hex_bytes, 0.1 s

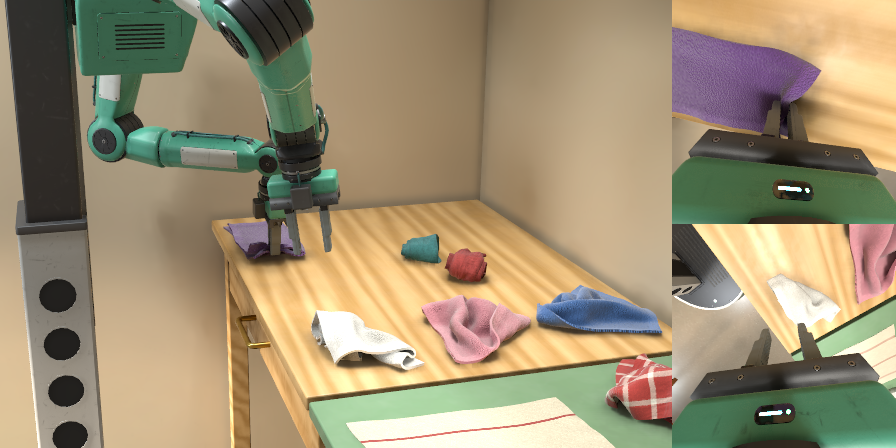R -39 519 1547, 13 99 3, 99 -13 -9, 40. L -133 680 2012, -4 99 14, 27 15 -95, 11. Base. Camera 846, 0 30 95, 100 0 0

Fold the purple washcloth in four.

800800800800800800A2F7FC7C27A4800800800EBE800800800
